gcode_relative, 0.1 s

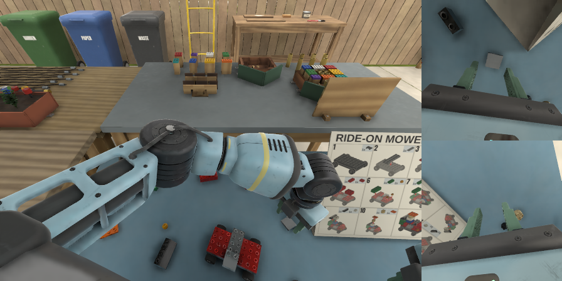R 359 -281 862, 0 -1 -100, -100 3 0, 41. L 491 -103 776, 0 0 -100, -66 -75 0, 54. Base. Head 20 43. Camera 198 28 1298, 69 25 -68, 34 -94 0

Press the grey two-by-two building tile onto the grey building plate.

T2 G91 G1 X-0.2 Y0.0 Z-7.4
